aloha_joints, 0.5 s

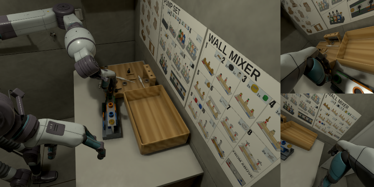R joints 61 61 -17 125 61 -99 38, 613 -355 1210, 1 0 -100, 100 0 1, 119, tips 21 -14 152, 30 130 154, 6 130 154. L joints 109 34 -100 108 61 -105 131, 689 122 1027, -2 0 -100, -53 -85 1, 18, tips 21 -40 153, 34 -78 154, 9 -78 154. Torso joints 514. Camera 765 -637 1711, 10 72 -69, 99 -11 2
[1.905, 0.587, -1.751, 1.886, 1.070, -1.841, 2.285, 0.15, 0.021, -0.040, 0.153, 0.034, -0.078, 0.154, 0.009, -0.078, 0.154, 1.073, 1.056, -0.292, 2.176, 1.056, -1.726, 0.668, 1.00, 0.021, -0.014, 0.152, 0.030, 0.130, 0.154, 0.006, 0.130, 0.154, 0.514]

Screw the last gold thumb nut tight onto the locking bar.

[1.973, 0.826, -1.840, 2.048, 0.892, -1.187, 1.406, 0.03, 0.021, -0.050, 0.150, 0.033, -0.075, 0.153, 0.009, -0.072, 0.152, 1.071, 1.057, -0.291, 2.175, 1.057, -1.724, 0.667, 1.00, 0.021, -0.014, 0.152, 0.030, 0.130, 0.154, 0.006, 0.130, 0.155, 0.514]
